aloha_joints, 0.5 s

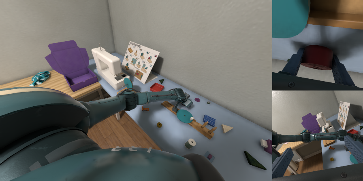R joints 6 44 28 118 -52 81 -28, 363 -256 354, 24 97 -7, 93 -25 -27, 110. L joints 57 3 -70 52 37 -41 -155, 664 -36 16, 61 -33 -72, 47 88 -1, 56. Torso joints 383. Base. Head 32 43. Camera 100 44 537, 62 39 -68, 53 -85 0
[0.999, 0.060, -1.215, 0.902, 0.639, -0.718, -2.698, 0.51, 0.107, 0.773, 0.484, 2.061, -0.912, 1.413, -0.489, 1.00, 0.383, 0.000, 0.000, 0.000, 0.560, 0.746]

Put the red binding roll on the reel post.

[1.014, 0.113, -1.190, 1.021, 0.641, -0.798, -2.641, 0.42, 0.107, 0.773, 0.484, 2.061, -0.912, 1.413, -0.489, 1.00, 0.383, 0.000, 0.000, 0.000, 0.560, 0.746]
